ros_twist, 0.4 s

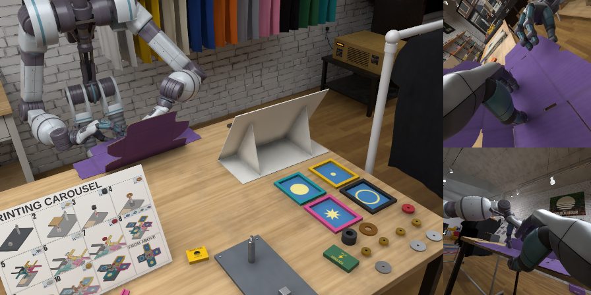R 505 -55 34, 40 80 -45, 50 22 84, 60, tips 22 17 153, 30 97 154, 6 97 155. L 652 52 23, 22 -4 -97, -7 100 -5, 67, tips 21 -14 153, 30 -101 155, 6 -102 154. Base. Camera 2092 -444 907, -74 43 -52, 52 85 -4

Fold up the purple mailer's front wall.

right_twist: {linear: {x: 0.104, y: 0.006, z: 0.124}, angular: {x: 0.00, y: 0.00, z: 0.01}}
right_gripper: {position: 0.048}
right_thumb: {thumb_x: -0.001, thumb_y: 0.007, thumb_z: 0.000}
right_index: {index_x: 0.000, index_y: 0.000, index_z: 0.000}
right_middle: {middle_x: 0.000, middle_y: 0.000, middle_z: 0.000}
left_twist: {linear: {x: 0.000, y: 0.000, z: 0.000}, angular: {x: 0.00, y: 0.00, z: 0.00}}
left_gripper: {position: 0.070}
left_thumb: {thumb_x: 0.000, thumb_y: 0.000, thumb_z: 0.000}
left_index: {index_x: -0.001, index_y: -0.004, index_z: -0.001}
left_middle: {middle_x: 0.000, middle_y: 0.000, middle_z: 0.000}
cmd_vel: {linear: {x: 0.000, y: 0.000}, angular: {z: 0.000}}
